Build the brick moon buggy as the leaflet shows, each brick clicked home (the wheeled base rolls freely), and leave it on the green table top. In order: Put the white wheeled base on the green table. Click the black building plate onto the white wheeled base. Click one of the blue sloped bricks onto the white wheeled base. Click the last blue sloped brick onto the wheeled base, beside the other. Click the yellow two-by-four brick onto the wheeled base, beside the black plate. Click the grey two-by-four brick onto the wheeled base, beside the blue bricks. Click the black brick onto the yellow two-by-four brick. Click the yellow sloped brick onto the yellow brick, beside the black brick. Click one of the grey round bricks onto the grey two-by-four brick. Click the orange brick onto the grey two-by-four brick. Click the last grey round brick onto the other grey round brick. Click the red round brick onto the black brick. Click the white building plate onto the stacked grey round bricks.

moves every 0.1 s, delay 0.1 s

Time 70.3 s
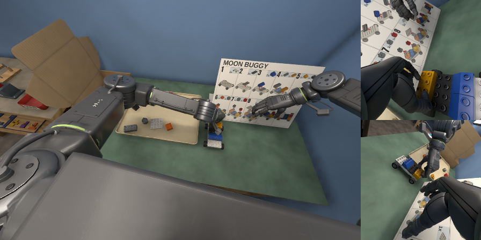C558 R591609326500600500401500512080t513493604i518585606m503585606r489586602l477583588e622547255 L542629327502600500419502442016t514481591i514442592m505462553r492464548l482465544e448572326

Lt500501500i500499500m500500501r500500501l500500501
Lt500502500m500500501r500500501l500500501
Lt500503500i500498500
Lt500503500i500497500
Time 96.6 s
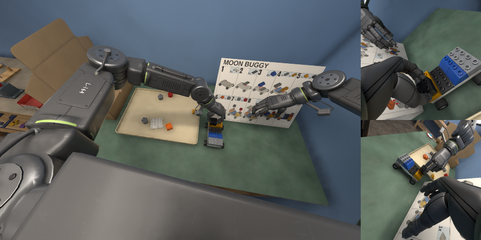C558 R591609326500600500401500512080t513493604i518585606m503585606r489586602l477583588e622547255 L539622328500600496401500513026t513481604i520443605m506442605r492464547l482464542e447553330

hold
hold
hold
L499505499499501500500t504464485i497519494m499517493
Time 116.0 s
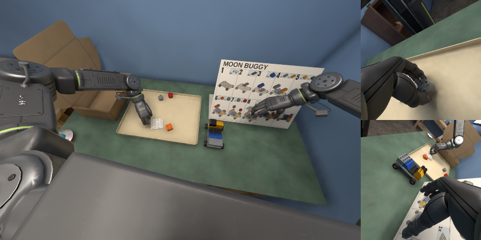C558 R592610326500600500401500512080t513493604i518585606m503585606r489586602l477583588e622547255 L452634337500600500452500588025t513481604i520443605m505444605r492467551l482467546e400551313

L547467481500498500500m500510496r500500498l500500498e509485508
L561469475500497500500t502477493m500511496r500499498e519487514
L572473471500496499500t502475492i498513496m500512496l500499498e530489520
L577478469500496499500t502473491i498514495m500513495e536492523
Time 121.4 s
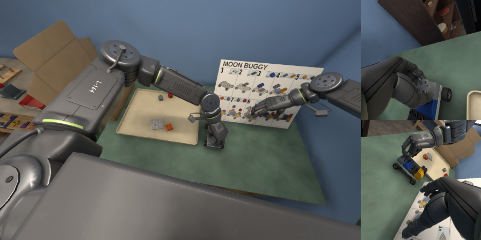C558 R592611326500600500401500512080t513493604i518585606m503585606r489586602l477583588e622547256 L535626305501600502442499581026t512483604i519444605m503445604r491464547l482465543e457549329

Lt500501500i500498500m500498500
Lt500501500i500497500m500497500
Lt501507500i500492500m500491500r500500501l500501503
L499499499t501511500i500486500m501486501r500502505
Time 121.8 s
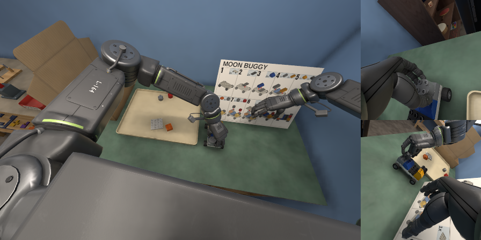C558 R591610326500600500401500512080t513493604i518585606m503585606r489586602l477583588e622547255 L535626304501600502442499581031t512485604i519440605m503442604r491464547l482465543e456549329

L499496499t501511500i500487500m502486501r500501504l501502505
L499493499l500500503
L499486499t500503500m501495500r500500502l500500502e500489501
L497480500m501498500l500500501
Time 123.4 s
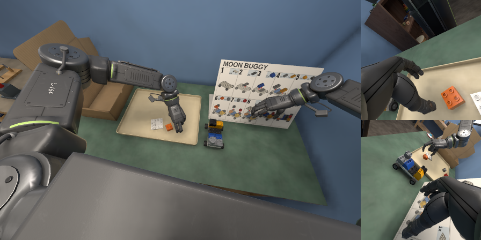C558 R592610326500600500401500512080t513493604i518585606m503585606r489586602l477583588e622547255 L488627326501600500459500591058t512497604i519426605m505426605r491467556l482467550e419550324

L486511505
L493506502
hold
hold
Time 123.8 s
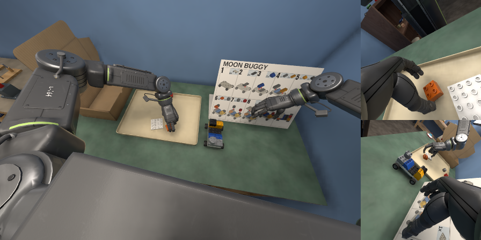C558 R592611326500600500401500512080t513493604i518585606m503585606r489586602l477583588e622547255 L483631328500600500462500592058t512497604i519426605m505426605r491467556l482467550e418552324

hold
hold
L500505500t500494500i501505500m500505500
L500510499
L500514499t500494500i500506500m500505500
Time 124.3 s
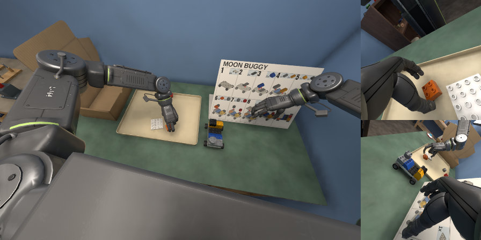C558 R592610326500600500401500512080t513493604i518585606m503585606r489586602l477583588e622547255 L483632328500600500462500592051t512493604i520430605m505429606r491467556l482467550e419553324

L499514499t500495500i500505500m500505500
L499512499t500495500i500505500m500505500e504504501
L500509499t500496500i500505500m500505500
Lt500496500i500505500m500505500
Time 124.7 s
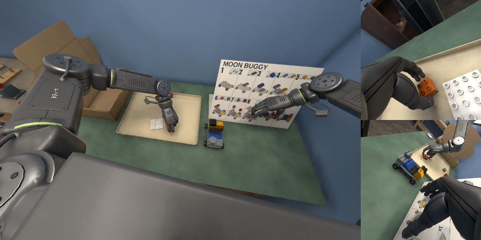C558 R592610326500600500401500512080t513493604i518585606m503585606r489586602l477583588e622547255 L483636328500600500462500592039t513487604i520436605m505435606r491467556l482467550e420555324

Lt500496500i500505500m500506500
Lt500496500i500505500m500506500
Lt500496500i500505500m500506500
Lt500496500i500505500m500506500
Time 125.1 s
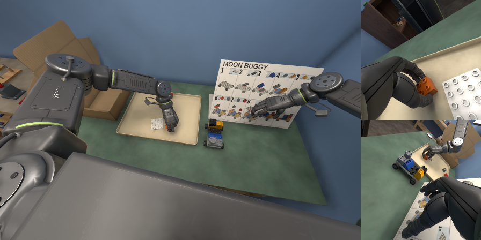C558 R592610326500600500401500512080t513493604i518585606m503585606r489586602l477583588e622547255 L484637328500600500462500592029t513484605i520442605m505442606r491467556l482467550e420555324

Li500501500m500502499
Lt501485497i499505498m500506497r500499498l501500498
Lt502475493i498510497m499510495r500500497
Lt503473491i498512496m499512495
Lt503473491i499514496m499514495r500500498l501500498
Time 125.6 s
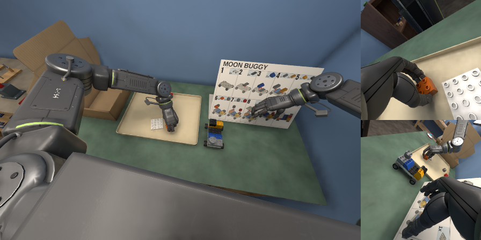C558 R592610326500600500401500512080t513493604i518585606m503585606r489586602l477583588e622547255 L484637328500600500462500592026t513482604i520442605m505443605r491466554l482467548e420555324

Lt502474491i499514496m500514495r500500498
Lr500500498l500500498
L499498499r500500498l500500498
L501492499
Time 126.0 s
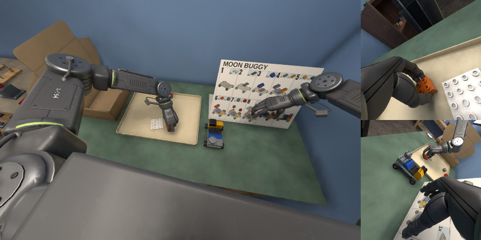C558 R592610326500600500401500512080t513493604i518585606m503585606r489586602l477583588e622547255 L484637328500600500462500592026t513481604i520443605m505443605r492467551l482467546e420555324

L505485497r500500498l500499498
L516477494500502500500
L529471490500505500500
L545468484500508500500r500499498l500499499e535487512
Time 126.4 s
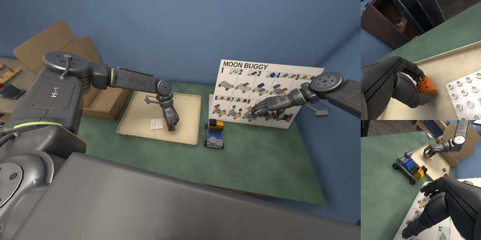C558 R592610326500600500401500512080t513493604i518585606m503585606r489586602l477583588e622547255 L486632327500600500462500593026t513481604i520443605m505443605r492467549l482466544e422552325

L558467479500510500500e549487514
L567470475500513500500e562488514
Re499504501 L572474473500515500500e569492510
Re500503501 L573478471500516500500e576496505
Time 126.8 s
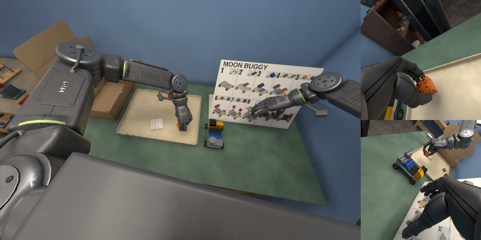C558 R592610326500600500401500512080t513493604i518585606m503585606r489586602l477583588e622547255 L504622321499600500474499596026t513481604i520443605m505443605r492466548l482466543e439548329

Re499500502 L574481470500518500500r500499499l500499499e580499499
Re500500502 L574486467500520500500e584503491
L572492466500523500500
L561501467500523500500e574520479
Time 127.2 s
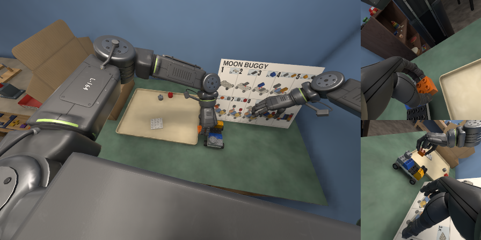C558 R591610326500600500401500512080t513493604i518585606m503585606r489586602l477583588e622547255 L528616312498600500494499600026t513481604i520443605m505443605r492465547l481465542e465548328

L547510471500522500500e561523477
L528516480501516499500e541520482
L513517488e526514488
L504513494501504499500
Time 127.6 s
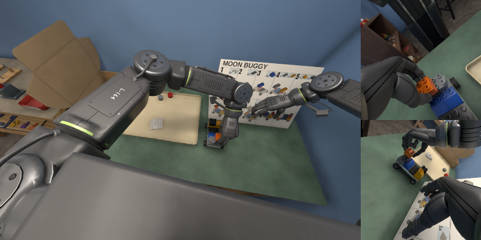C558 R591610326500600500401500512080t513493604i518585606m503585606r489586602l477583588e621547255 L542620304498600501516499599026t513481604i520443605m505443605r492465547l481465542e480554322

hold
L499503499500501500500
hold
hold
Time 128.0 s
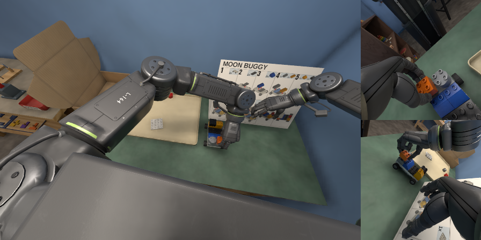C558 R591611326500600500401500512080t513493604i518585606m503585606r489586602l477583588e622547255 L543623303498600501518499598026t513481604i520443605m505443605r492465547l481465542e482556321

hold
L497501499500499499500
L495502500500498498500e492507503
L495503500e494511502
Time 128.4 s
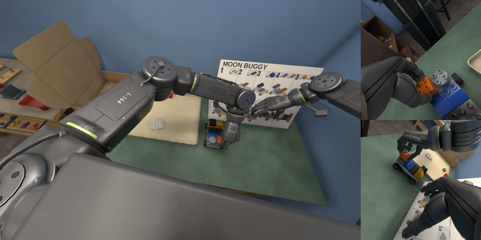C558 R591611326500600500401500512080t513493604i518585606m503585606r489586602l477583588e622547255 L543623303499600501518499598026t513481604i520443605m505443605r492465547l481465542e481556322

L497503500
L498503499
L498504499500499500500
hold
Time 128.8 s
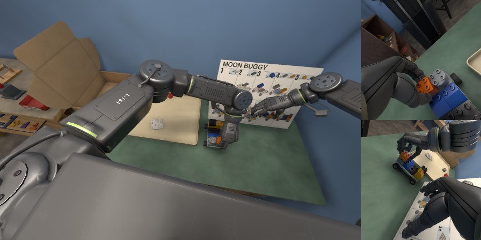C558 R591611326500600500401500512080t513493604i518585606m503585606r489586602l477583588e622547255 L543625303500600501517499599026t513481604i520443605m505443605r492465547l481465542e479559322

hold
hold
hold
L499504500t504465485i497518494m499518492r500499500
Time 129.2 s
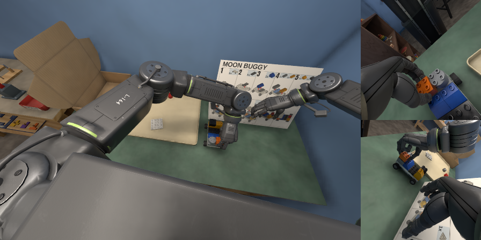C558 R591611326500600500401500512080t513493604i518585606m503585606r489586602l477583588e622547256 L542625303500600501516499599026t513481604i520443605m505443605r492465547l481465542e479559322

L499508500t504463483i497519493m499519491
L499511499
L498513499i498520493m499520491
L499511499
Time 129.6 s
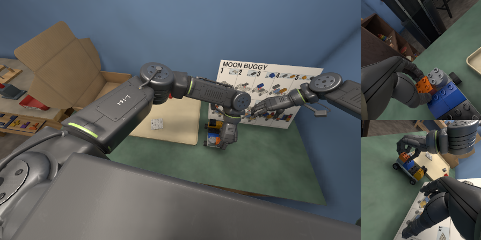C558 R591611327500600500401500512080t513493604i518585606m503585606r489586602l477583588e622548256 L543626303500600501516499599025t512481604i519443605m506443605r492464547l481465542e480560322

L499510500
L499505501
L499501501
L499500500
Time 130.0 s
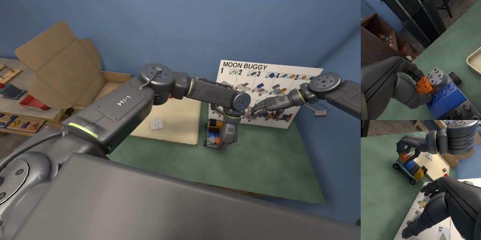C558 R592611327500600500401500512080t513493604i518585606m503585606r489586602l477583588e622548256 L543626304500600501516499599025t512481604i519444605m506444604r492464547l481465542e480560322

hold
hold
hold
hold
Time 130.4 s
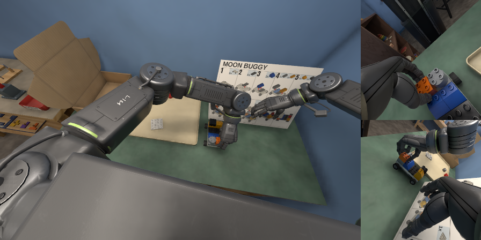C558 R591611326500600500401500512080t513493604i518585606m503585606r489586602l477583588e622547256 L543626303500600501516499599025t512481604i519444605m506444605r492464547l481465542e479560322

hold
hold
L499500499t502479494i500510497m499510496
Lt501500500i500501500m500501500
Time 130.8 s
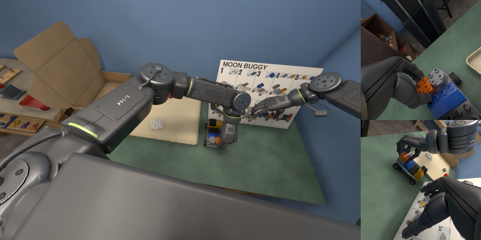C558 R591611326500600500401500512080t513493604i518585606m503585606r489586602l477583588e622547256 L543626303500600501516499599026t512482604i519444605m506444605r492464547l481465542e479560322

Lt500501500i500499500m500499500
Lt500501500i499498500m500498500
Lt500501500i499498500m500498500
Lt500501500i500497500m500497500
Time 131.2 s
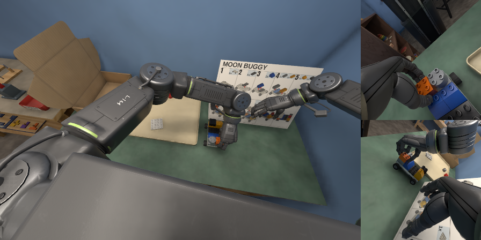C558 R591611326500600500401500512080t513493604i518585606m503585606r489586602l477583588e622547256 L542626303500600501516499599031t512485604i519441605m506441605r492464547l481465542e479560322

Lt500507499i500491500m500492500r500501503l500501503
L499498500t500510500i501486500m500487500
L499496500t500510500i501487500m500487500r500502504l501502505
L499492500r500501504l500501502
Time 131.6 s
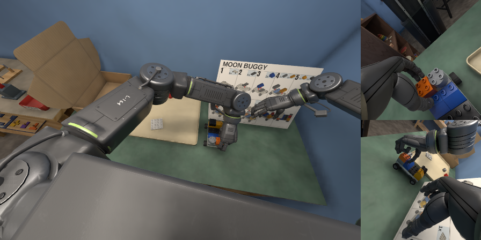C558 R591611326500600500401500512080t513493604i518585606m503585606r489586602l477583588e622547255 L543626303500600501516499599052t512494604i519428605m506429605r492465550l482466546e479560322

L498486499l501502503e501492502
L497480500499499500500r500500503e496486504
L488480510499493500500l501501502e483491509
L476485522500485500500r500500502e465496514
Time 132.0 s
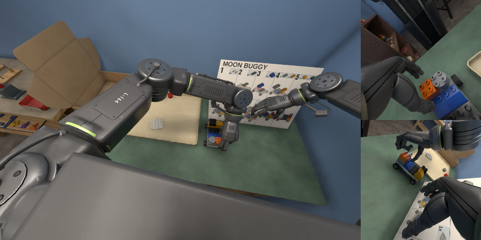C558 R591610326500600500401500512080t513493604i518585606m503585606r489586602l477583588e622547255 L542620304500600500514500599058t512496604i520425605m506426605r492466554l482468549e477556323

L460491538500476500500e445499518
L448497550500469500500l500499501e430499517
L441501558500464500500e423498513
L438504561500462500500e423497507
